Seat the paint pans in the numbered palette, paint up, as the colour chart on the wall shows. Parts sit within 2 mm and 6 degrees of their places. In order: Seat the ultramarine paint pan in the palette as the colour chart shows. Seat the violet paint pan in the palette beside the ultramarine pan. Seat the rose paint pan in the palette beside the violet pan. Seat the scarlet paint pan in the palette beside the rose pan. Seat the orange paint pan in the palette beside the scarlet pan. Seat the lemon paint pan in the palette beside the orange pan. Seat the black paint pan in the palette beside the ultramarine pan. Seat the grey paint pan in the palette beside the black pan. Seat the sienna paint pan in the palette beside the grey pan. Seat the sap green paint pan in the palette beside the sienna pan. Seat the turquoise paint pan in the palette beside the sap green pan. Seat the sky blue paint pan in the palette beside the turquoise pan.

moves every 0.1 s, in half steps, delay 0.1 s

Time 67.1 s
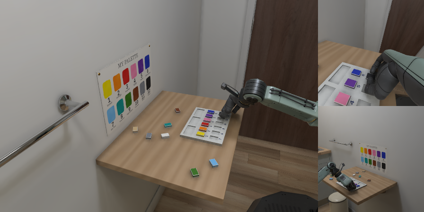C529 R568638479458588521545500589007t522536629i524571631m508553580r486551571e664610424

R498476498i500503500m500500501r500500501
R487466494t500496500i499507500m500499505r500499504
R470462489500496500500t500493499i498510499m500500507r500499506
R448476480500494500500t500491499i498511499m500500507r500499506
R429494471500492500500t499490502i498511499r500499505
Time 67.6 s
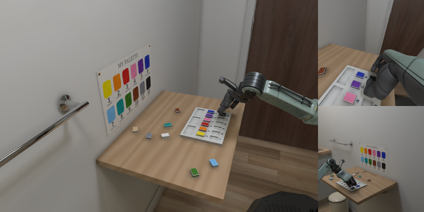C529 R563631477457588520543500590018t522529629i523580631m508553586r486549576e660611425

R409500464500488500500t500494502m500500503
R398500459500488500500t500498500
R396500456500488500500i500501500
R396500456498486500500
R396498456498486500500
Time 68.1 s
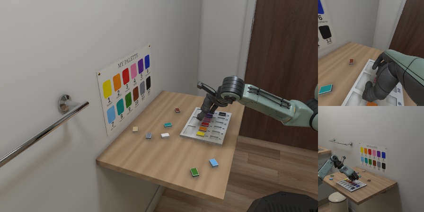C529 R537631466456588516534499594029t522522629i522589630m508553590r486549579e639610426

R396498456500486502500
R396500458500486502500
R396500458498486500500
R396500458498488500500
R396500458498488502500
